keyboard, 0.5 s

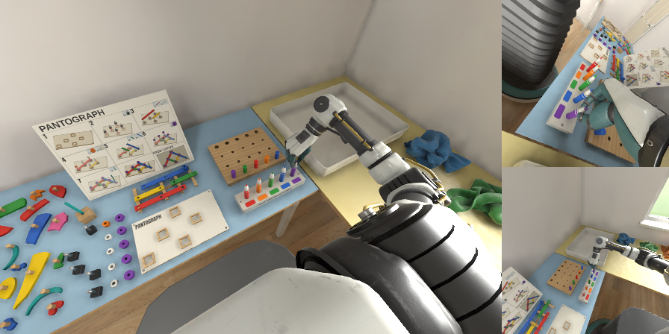R 171 588 429, 1 100 -3, -89 0 -46, 1, tips 15 34 124, 16 56 126, 7 45 63, -10 42 56, -22 41 51. Base. Head -29 54. Camera 702, 1 82 57, 100 -1 0

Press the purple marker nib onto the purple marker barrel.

> d2 f12 s3 x1
